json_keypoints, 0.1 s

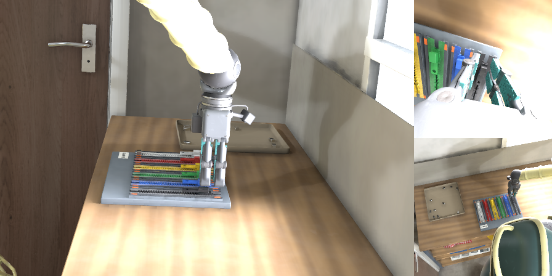R 471 -582 62, 1 0 -100, -55 -84 0, 25. Base. Camera -390 -1676 509, 59 77 -26, 80 -59 6
{"arm": {"points": [470.3, -582.3, 181.9, 483.4, -563.4, 61.9, 458.5, -601.4, 61.8]}, "base": [0.0, 0.0, 0.000]}

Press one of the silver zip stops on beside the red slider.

{"arm": {"points": [487.3, -563.3, 195.4, 502.0, -542.3, 75.4, 473.9, -584.3, 75.3]}, "base": [-0.1, 0.0, 0.000]}
